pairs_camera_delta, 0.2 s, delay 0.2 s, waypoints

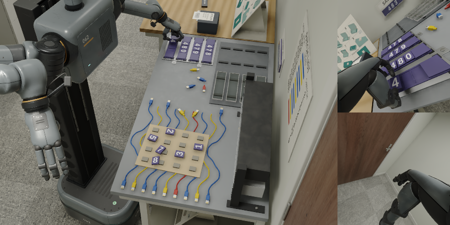R -290 110 1016, 0 68 73, 31 69 -65, 96, tips 17 -13 122, 29 106 123, 6 107 125, -18 107 121. L 24 -391 2112, 1 68 74, -100 -1 2, 18, tips 17 -22 108, 26 -70 110, 6 -44 63, -13 -42 57. Base. Camera 1296, -1 -68 -73

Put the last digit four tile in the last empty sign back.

R: position x=+0 y=+1 z=+1 rotation rx=-0.2 ry=-0.4 rz=-0.3 | L: position x=+1 y=+1 z=-1 rotation rx=-0.1 ry=+0.4 rz=-0.4 grip=-14 thumb thumb_x=+1 thumb_y=-6 thumb_z=-1 index index_x=+0 index_y=+7 index_z=-2 middle middle_x=+0 middle_y=+0 middle_z=+0 ring ring_x=+0 ring_y=+1 ring_z=+0 | base forward=+0 left=+0 turn_left=+0.0
